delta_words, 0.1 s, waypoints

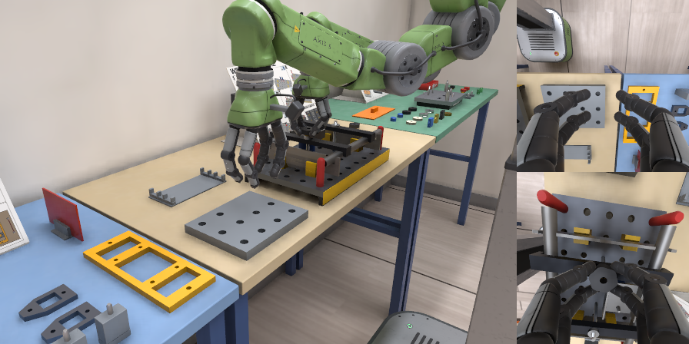R 134 319 1081, 0 100 0, -87 0 49, 21, tips 20 -17 146, 18 20 146, -18 16 147, -18 -15 146. L -7 275 670, 0 100 0, -64 0 -77, 36, tips 18 26 146, 18 -26 146, -18 -26 146, -18 26 146. Base. Camera 1322, 0 38 93, 100 1 0

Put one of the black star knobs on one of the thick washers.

R up 2 ccw 23 open 2t500497500i500500499m500501499r500499499 L right 1 tipaway 0 open 1t500499500i500500500m500500500r500500500 B500500500
